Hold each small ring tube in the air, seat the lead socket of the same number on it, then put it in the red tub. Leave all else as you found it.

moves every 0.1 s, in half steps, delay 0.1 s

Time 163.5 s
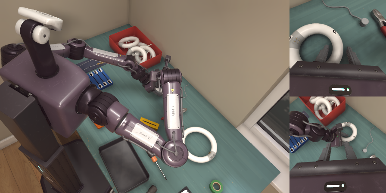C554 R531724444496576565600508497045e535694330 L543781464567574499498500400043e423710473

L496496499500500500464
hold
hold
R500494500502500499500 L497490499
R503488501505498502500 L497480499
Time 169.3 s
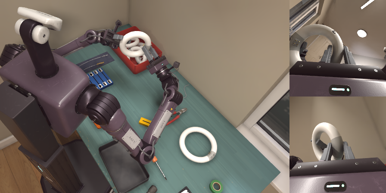C554 R512686461442451565561528574030e511742350 L489673454548443433417445487032e381735475

hold
hold
hold
L495496498
hold
hold
L496498499500500500516
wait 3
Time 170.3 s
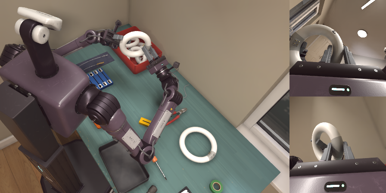C554 R512686461442451565561528575030e511743350 L489673454548443433418445487032e381736475

hold
hold
L496500499
L493502504
L487508511
L478520522
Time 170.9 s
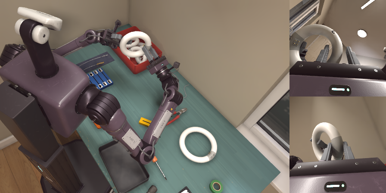C554 R512687460442451565561528574030e511742350 L488674455548443433417445487048e380735476

L469528532501498502500
L456530538504494507500
L443532539506490513500
L434530535508486518500
L429526533510482522500e408488490
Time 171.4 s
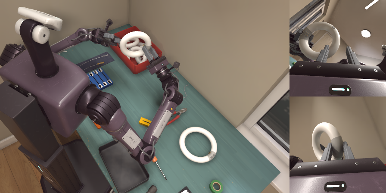C554 R512687461442451565561528574030e511742350 L478682464556449435423440481048e368735476

L424526532513480525500e402480485
L424526532514480527500
R497498499 L425526534511480526500
L425526534511478526500
L425526534513478525500
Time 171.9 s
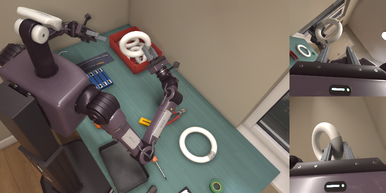C554 R512687461442451565561528574030e511742350 L457689474578473444445426460048e340728472

L425526534514480527500
L424528532514480527500
L426532530513480525500e434450451
L427538527511480526500e454476446
L428546525512478528500
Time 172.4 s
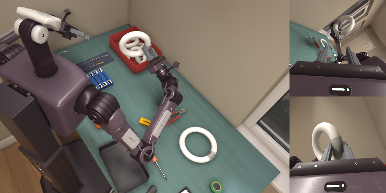C554 R512686461442451565561528574030e511742350 L437698483591501459475422442048e316712460

L431554520514478527500
L432560517514478527500
L432560517512478528500
L430562518512478528500
L430562518512478528500
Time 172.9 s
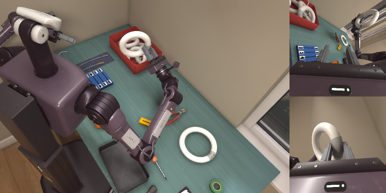C554 R512686461442451565561528574030e511742350 L419713489594529481508428431048e309713444

L429562516512478528500
L429562516514478527500
L427562517514478527500
L427560517512480528500
L427560517512480528500
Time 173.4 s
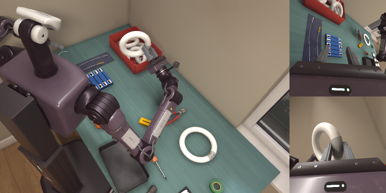C554 R512686461442451565561528574030e511742350 L399730494585553505539443428048e307715429

L427560517512478528500
L427558517512476528500
L427558515512478528500
L427558515512478530500e503492453
L426558517514478529500e505492452
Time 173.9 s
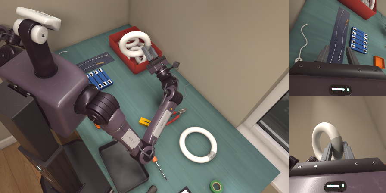C554 R512686461442451565561528574030e511742350 L379747499566570527566464434048e307716415

L426556517514478527500e512502454
L427558515511478526500e527530457
L429558514511478526500e533536461
L437554513510482524500e540542467
Re496504506 L449548511508486518500e538540474
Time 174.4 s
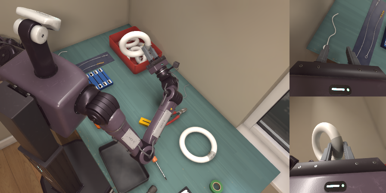C554 R512686461442451565561528574030e511742350 L359763504539579546584490446048e312719403

L467536507506490513500
L478522503503494509500
L489510499501496504500
hold
hold
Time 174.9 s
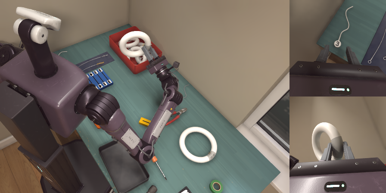C554 R512686461442451565561528574030e511743351 L353770506529580552588500452048e318725398

hold
hold
hold
L502498499
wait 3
L501508502
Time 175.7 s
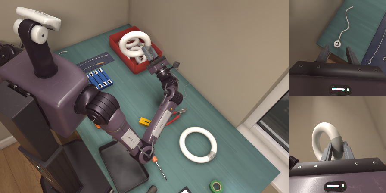C554 R512686461442451565561528574030e511743351 L353770506529580552588500452048e318725398

L503520508
L506526513501500502500
L508526516
L508526516
L509524514
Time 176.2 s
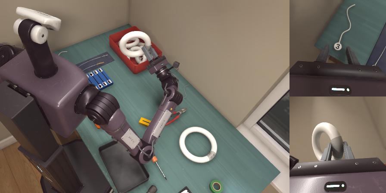C554 R512686461442451566561528574030e511743351 L354776509528581552588500452048e319727400

L506518511
L504512507
L503506501
hold
hold
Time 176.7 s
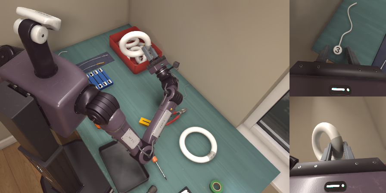C554 R512686461442451565561528574030e511743351 L356780512528581552588500452048e320729403

hold
L499498498500500500460
L499498498500500500460
L500498500502500499460
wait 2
L499500498500500500466
hold
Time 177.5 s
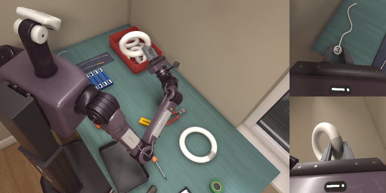C554 R512686461442451565561528574030e511743351 L356780512528580553588501452024e320729402

hold
L499498498
R494502502498498501500 L499490498
R490504508495496504500 L499480498
R482510517490490508500 L499464498
R475516526482486510500 L502448499499502498500
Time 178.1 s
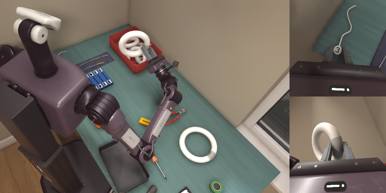C554 R510687462442452565558531575030e511743351 L356777512528580552588501452024e319728403

R467522533479482512500 L513440500501504496500
R464524536477480512500 L528440501503508490500
R462524538475480515500 L546446505507512485500e501508516
R462524538475480515500 L563452506509516478500e510518518
R462524536475480515500 L574458506510520473500
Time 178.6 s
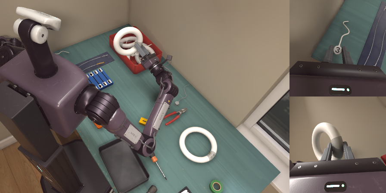C554 R500694474435458563537555575030e513743361 L366761513542574553583493444024e317728408

R462524536475480513500 L580460506512522473500
R464522536475480513500 L581460508512522473500
R464522536475478515500 L580460506511522471500
R464524538477480514500 L580458506511522471500
R462524536477480514500 L578458507511520471500
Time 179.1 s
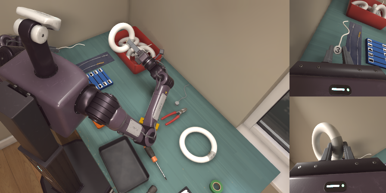C554 R491701483428463559516574566030e514742370 L386752515567556548568480429024e320732412

R464522536475480513500 L578458505511520471500
R464522536475480513500e493494553 L580458504513522470500
R464522536475480515500 L579458502512522473500
R462522536475478515500 L577458503512520473500
R464522536477478514500 L577458503511520471500
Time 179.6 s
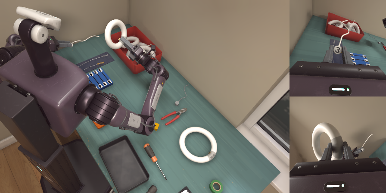C554 R481707494422465553493588548030e513741383 L408741517588531537545473415024e325738421

R463522534477480514500 L577456503511522471500e536526549
R463522534475480513500 L577456503512522473500
R463522534475480513500 L575458502512520473500
R466520535475480515500 L574458500512520473500
R466520535477480514500 L574460500512520473500
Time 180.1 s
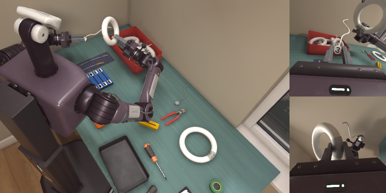C554 R470715506417465543471594521030e510734401 L431728518598500518517474405024e336744437

R469518532479482512500 L572466501509516478500
R473516526482484508500 L569472497507512483500
R480510515487490506500 L561480494505508490500
R487504506493494504500 L552490493502504495500e538510523
R496500499 L536494494
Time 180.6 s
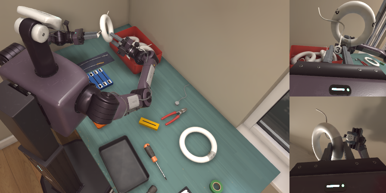C554 R464719513415464538463593503030e508727411 L447723518599486507504478403024e344747446

L521496495
R499498496500500500500
L501498497
R499496496
hold
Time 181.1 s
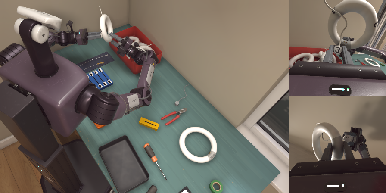C554 R463719513415464538462593502030e508726412 L451722518599485507504478403024e348748447

hold
hold
L501498496
R502496493
hold
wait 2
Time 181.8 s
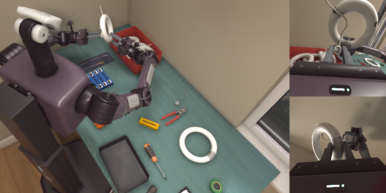C554 R463719513415464538462593502030e508727412 L451722518599485507504478403024e348748447

L504490492
L508480487
L512468481
L517462477501500502500
L518468479
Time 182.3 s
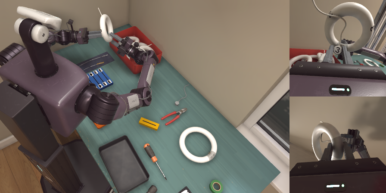C554 R463719513415464538462593502030e508727412 L453717515599485507504478403024e349748447

L518482483
L515494488
L513500494
hold
hold
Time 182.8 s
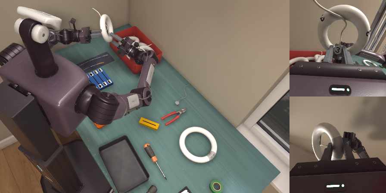C554 R463719513415464538462593502030e508727412 L458715513599486507504478402024e351749447

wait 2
L503500497499500503500
L506500498
L508500497
L507502496
L509502495
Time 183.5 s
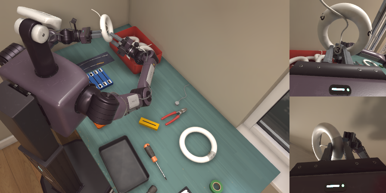C554 R464719513415464538462592502030e508727412 L458715513599487507504478403024e351749448

L511504496
L515506495
L520508495
L523510494e520504504
L523512494
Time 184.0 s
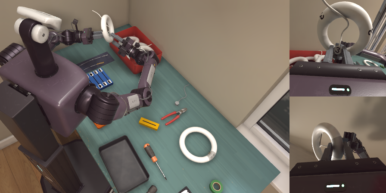C554 R465719513415464539462592502030e509727412 L460716513599486507504478403024e352749448

L525512493
L523512492
L519510493
L514508493
L504502494
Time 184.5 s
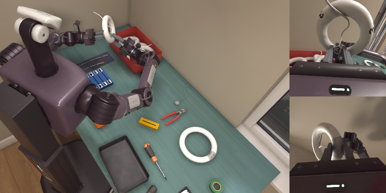C554 R466720513415464539462593502030e509726411 L463717513599486507504478403024e354750448

L492496496
L486492496
R488492496 L484490497
L490492497
L495494498
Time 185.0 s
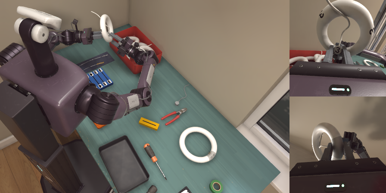C554 R463719513415464538462592502030e508727412 L460716513599487507504478403024e352749448

hold
hold
L497496497500500500510
hold
hold
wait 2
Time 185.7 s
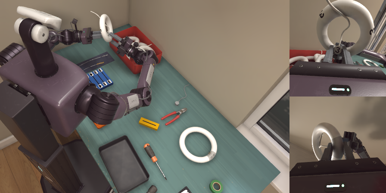C554 R463719513415464537462592502030e508727412 L459716512599487507504478403026e352749448

hold
hold
L495498498
L489500498
L482500496
R501496497499500498500 L477502495
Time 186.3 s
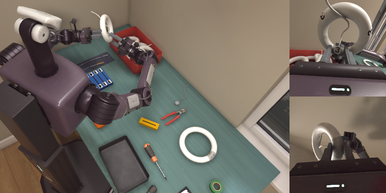C554 R464719513415464538462593502030e508726412 L458715513599487507504477403034e351749447

R503496497501502496500 L473504495
R508496499502504489500 L473502495
R517496500504504480500 L477502493501500502500
R525492504503506472500 L480502496502498506500e492498496
R527492505503506467500 L486504496501496508500
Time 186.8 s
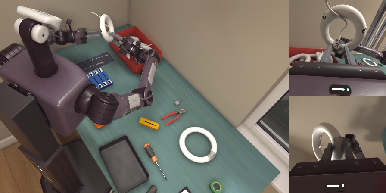C554 R466719514412472539471596504030e511725411 L451716512599488507504478403034e346748445

R530492507505508466500 L490506497499494511500
R530492507507508466500 L493506498500494513500
R530494507505508465500 L495504498500494513500
R532492506505508465500 L496506499500494513500
R532494506505508465500 L496506499502494512500
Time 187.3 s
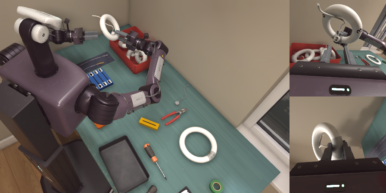C554 R474717516411499545504600509030e519717410 L448718512599498512512479403034e343747443

R534492505505508465500 L495506498500494513500
R534492505505506465500 L495504498500494513500
R532492508505506465500 L496504499501494515500
R532492508505508465500 L494506500501494515500
R534492507505508465500 L493506498500494513500
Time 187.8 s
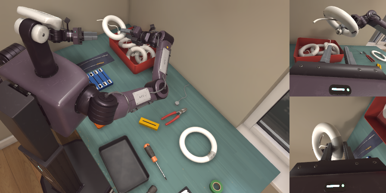C554 R483716519418527551538592512030e525707410 L447720513598510518520481404034e340745445

R536492507505508466500 L492506496500494513500
R534490507505508466500e506472504 L491506499500494513500
R534490507505508465500 L491506499500494513500
R535492509505508465500 L491506499501494515500
R531498515505508465500 L489506499501494515500
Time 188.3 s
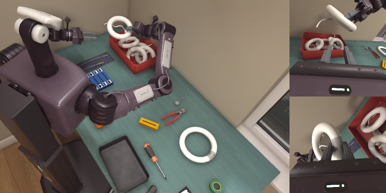C554 R492714522436550558567573511030e529698410 L445722513595522524527484405034e337743446

R523504524505508465500 L491506499500494513500
R512510536505508465500 L491506499502494512500
R505516545507508464500 L489506499502494512500
R499522551507508464500 L489506499500494513500
R497526554505508466500 L491504499499494511500
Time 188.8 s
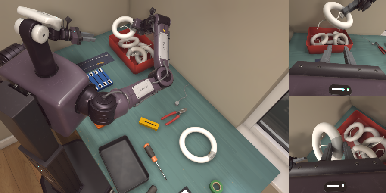C554 R498716531460565565588546508030e527691414 L442725513590533529535489407034e334740449

R498524556505508466500 L495502498501496508500
R500524555507508464500 L497502497500498506500
R499522551505508466500
R498520543505506471500
R498514532505506477500
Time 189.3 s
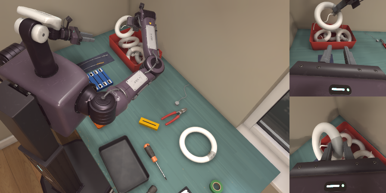C554 R498724546488571569599514503030e517686425 L441726514586539532538491408034e333738451

R499508522504504486500 L501498496
R501502508504502492500
R500500500
R501498496500500500500
hold
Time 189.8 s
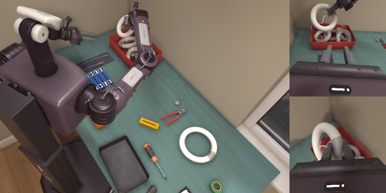C554 R498726552499570571600501500030e511685429 L441726514586539532538491408034e333738451

hold
R499512496
R499532498
R501558497
R501578496
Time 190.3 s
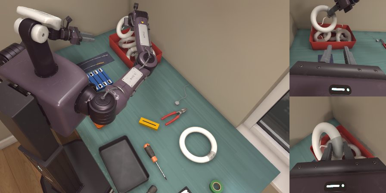C554 R498730552499570571600501500030e511686429 L440726514586539532538491408034e333738451

R501586496503498501500
R499582496
R494568496
R487550498
R485536499
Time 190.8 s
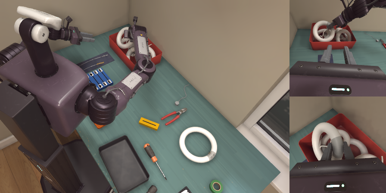C554 R497751553498570571600502501030e510697428 L441726514586539532538491408034e333738451

R485526499
R489518498
R492508496
R496502495
hold
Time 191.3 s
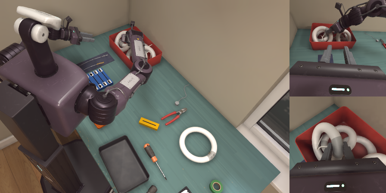C554 R493759553498570572600502501030e507700429 L440726514586539532538491408034e333738451

R501498496
hold
R501498496500500500513
hold
hold
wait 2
